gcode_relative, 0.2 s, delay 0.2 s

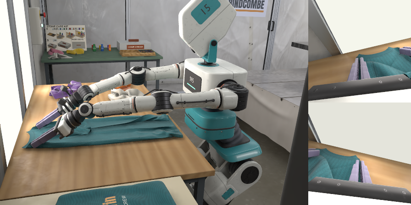R 853 -99 19, 84 10 -53, 13 -99 1, 7. L 853 89 20, 83 -11 -54, -13 -99 0, 7. Base. Camera 688 1273 606, -26 -91 -34, -96 26 3

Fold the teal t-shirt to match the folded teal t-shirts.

T1 G91 G1 X-6.7 Y-0.9 Z28.0 A0.2 B0.6 C0.0 S7.4
T2 G91 G1 X-7.2 Y0.8 Z28.7 A0.2 B0.1 C0.2 S1.7
